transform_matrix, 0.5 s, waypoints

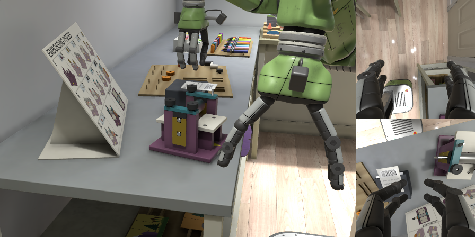R 471 61 970, 0 1 -100, 18 98 1, 36, tips 18 -26 147, 18 26 147, -18 25 147, -18 -25 147. L 246 628 969, 9 23 -97, 99 -7 7, 126, tips 18 74 147, 18 -74 147, -18 -74 147, -18 74 147. Base. Camera 276 1134 1229, 20 -91 -36, -98 -22 0
right matrix: -0.984 0.179 0.000 0.471 0.179 0.984 0.008 0.061 0.001 0.008 -1.000 0.970; gripper: 0.036; thumb: 0.018 -0.026 0.147; index: 0.018 0.026 0.147; middle: -0.018 0.025 0.147; ring: -0.018 -0.025 0.147
left matrix: 0.053 0.995 0.085 0.246 0.970 -0.071 0.231 0.628 0.236 0.070 -0.969 0.969; gripper: 0.126; thumb: 0.018 0.074 0.147; index: 0.018 -0.074 0.147; middle: -0.018 -0.074 0.147; ring: -0.018 0.074 0.147
base: 0.000 0.000 0.000

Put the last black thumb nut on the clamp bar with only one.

right matrix: -0.913 -0.408 -0.003 0.507 -0.408 0.913 0.004 -0.094 0.001 0.005 -1.000 0.959; gripper: 0.035
left matrix: 0.053 0.995 0.085 0.246 0.970 -0.071 0.232 0.628 0.237 0.070 -0.969 0.969
